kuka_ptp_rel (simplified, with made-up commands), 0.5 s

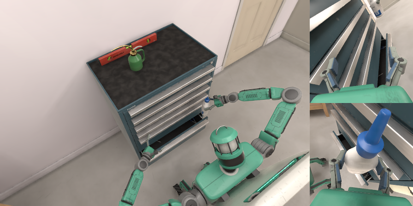R joints 159 52 15 125 -23 -10 134, 501 -260 806, 54 62 -57, 75 -66 0, 74. L joints 114 79 62 131 -28 -10 88, 460 222 808, 50 -84 -20, -80 -36 -48, 116. Torso joints 14. Base. Camera -54 440 2039, 53 -25 -81, -53 -84 -8

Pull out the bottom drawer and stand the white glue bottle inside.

R: PTP_REL {A1 -8.20, A2 -2.17, A3 -4.98, A4 4.89, A5 1.00, A6 18.51, A7 -2.03}
R: GRIP(68.9)
L: PTP_REL {A1 -30.45, A2 -4.14, A3 11.39, A4 1.72, A5 -4.40, A6 20.59, A7 -17.93}
L: GRIP(76.0)
